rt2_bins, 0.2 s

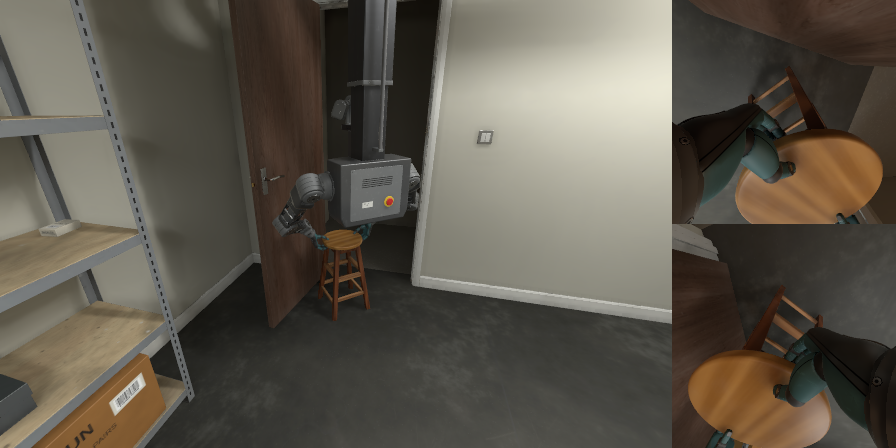R 544 -243 552, -1 97 -25, 1 -25 -97, 22, tips 15 31 123, 21 68 125, 4 68 125, -12 70 122. L 544 -25 546, 2 -97 -26, 0 -26 97, 23, tips 15 -28 124, 22 -66 125, 4 -67 125, -13 -68 122. Base. Camera -1075 630 1397, 84 -38 -38, -41 -91 -1

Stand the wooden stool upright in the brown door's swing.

0 131 125 118 128 128 128 234 127 125 130 128 131 130 128 129 128 128 129 129 131 125 119 128 128 128 234 127 131 130 128 126 130 128 127 129 128 126 128 128 128 128
